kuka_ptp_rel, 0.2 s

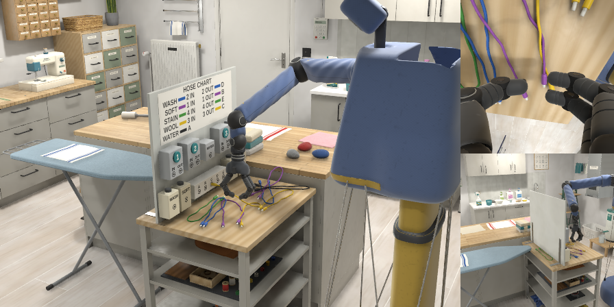R joints 85 31 -113 101 -60 -5 -30, 703 -99 106, -3 11 -99, -99 -15 1, 27, tips 0 -25 158, 15 24 160, -15 23 160. Torso joints 893. Base. Camera -515 1993 1134, 49 -81 -32, -86 -51 -2

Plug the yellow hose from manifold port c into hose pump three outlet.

PTP_REL {A1 0.36, A2 -1.54, A3 -1.06, A4 1.51, A5 0.52, A6 0.48, A7 -10.45}
GRIP(26.4)
